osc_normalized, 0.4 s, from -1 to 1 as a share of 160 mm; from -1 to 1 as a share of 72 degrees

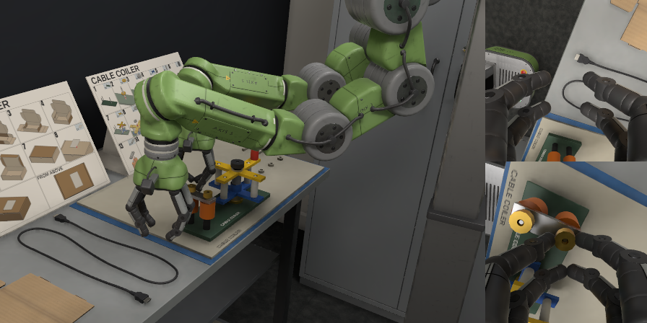R 468 160 124, 0 0 -100, 95 31 0, 18, tips 19 -17 147, 18 17 147, -18 7 144, -18 -6 144. L 382 453 177, 1 -1 -100, 98 22 0, 32, tips 19 24 147, 18 -23 146, -18 -24 147, -18 24 146. Base. Camera -96 1259 737, 34 -85 -41, -91 -40 7

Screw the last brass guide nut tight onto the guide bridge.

[0.067, 0.047, 0.011, -0.002, 0.003, 0.561, 0.56, 0.000, -0.041, -0.004, 0.000, 0.040, 0.002, 0.000, 0.063, 0.007, 0.000, -0.067, 0.007, 0.000, 0.000, 0.000, 0.000, 0.000, 0.000, 0.49, 0.000, 0.000, 0.000, 0.000, 0.000, 0.000, 0.000, 0.000, 0.000, 0.000, 0.000, 0.000, 0.000, 0.000, 0.000]
